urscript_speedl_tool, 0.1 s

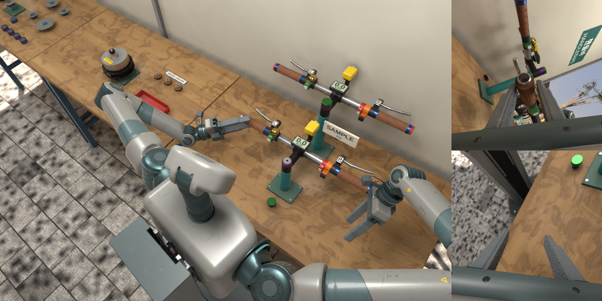R 298 1108 443, -47 86 -19, 31 36 88, 71. L -11 1110 910, 98 -19 7, -17 -97 -20, 40. Base. Camera 1279, -8 82 57, 100 9 0

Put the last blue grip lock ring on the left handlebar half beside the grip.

speedl(in_tool([0.000, 0.000, 0.000, 0.00, 0.00, 0.00]), a=5) # right
rq_move(113) # right
speedl(in_tool([0.003, 0.001, -0.132, 0.07, -0.09, -0.05]), a=5) # left
rq_move(176) # left
set_base([0.000, 0.000, 0.00])
